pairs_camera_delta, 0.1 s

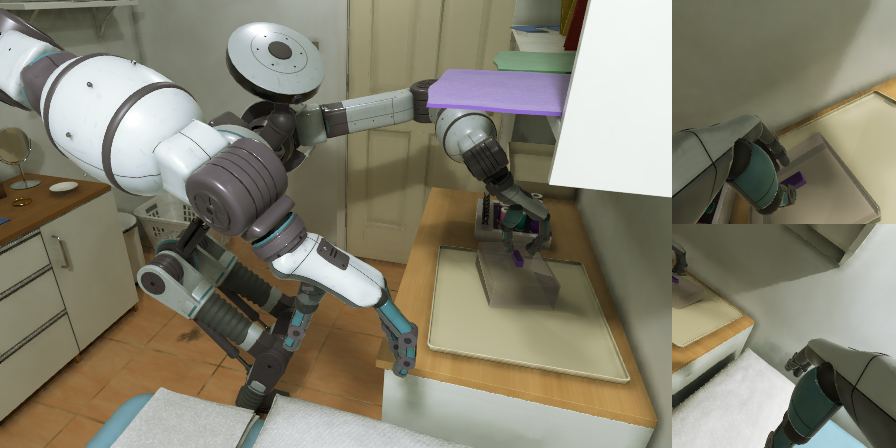R 12 158 591, 0 89 45, 98 9 -18, 119, tips 21 -14 152, 30 130 154, 6 130 155. L 467 58 1153, 1 89 45, -100 -3 8, 31, tips 22 -32 153, 30 -83 154, 6 -83 154. Base. Camera 701, 0 -89 -45

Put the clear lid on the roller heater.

R: position x=+0 y=+1 z=+1 | L: position x=-1 y=+2 z=+1 rotation rx=+0.1 ry=-0.1 rz=+0.2 grip=+1 thumb thumb_x=+0 thumb_y=+0 thumb_z=+0 index index_x=+0 index_y=+0 index_z=+0 middle middle_x=+0 middle_y=+0 middle_z=+0 | base forward=+0 left=+0 turn_left=+0.0
